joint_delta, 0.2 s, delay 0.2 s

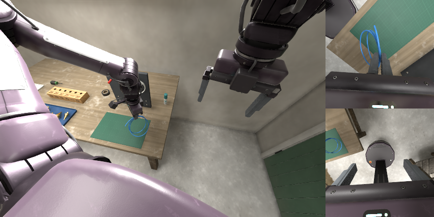R joints 145 17 -102 103 -84 52 173, 375 -23 1257, 0 0 -100, 0 -100 0, 110. L joints -38 132 18 122 -56 13 113, 388 323 975, -4 9 -100, 56 82 5, 6. Torso joints 777. Base. Camera 124 35 1483, 57 27 -77, 43 -90 0

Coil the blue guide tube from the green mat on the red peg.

R499500500501501499501500 L641506469462387598233494 B500500500
